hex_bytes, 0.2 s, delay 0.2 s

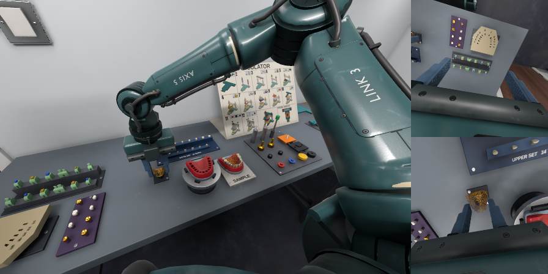R -136 306 271, 0 100 0, 93 0 37, 34. L -384 88 131, 0 100 0, -92 0 -39, 110. Base. Head -23 35. Camera 346, 0 57 82, 100 0 0

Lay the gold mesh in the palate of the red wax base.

7D185E6BB800800800B5F800800800800800800000800800800800800
